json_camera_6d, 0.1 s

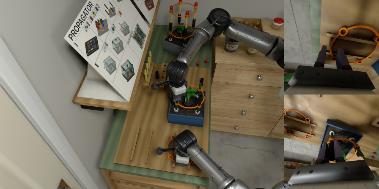R 159 10 1134, 7 63 77, -32 -72 62, 17. L 179 295 1076, 6 63 77, 19 -77 61, 30. Base. Camera 1093, -7 -63 -77
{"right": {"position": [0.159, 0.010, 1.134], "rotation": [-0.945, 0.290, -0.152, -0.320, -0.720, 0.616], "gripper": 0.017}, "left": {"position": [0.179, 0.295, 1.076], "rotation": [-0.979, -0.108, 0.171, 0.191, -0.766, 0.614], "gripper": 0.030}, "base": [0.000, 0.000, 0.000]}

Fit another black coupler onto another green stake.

{"right": {"position": [0.160, 0.011, 1.136], "rotation": [-0.945, 0.290, -0.152, -0.320, -0.720, 0.616], "gripper": 0.034}, "left": {"position": [0.179, 0.295, 1.076], "rotation": [-0.979, -0.108, 0.171, 0.191, -0.766, 0.614], "gripper": 0.030}, "base": [0.000, 0.000, 0.000]}
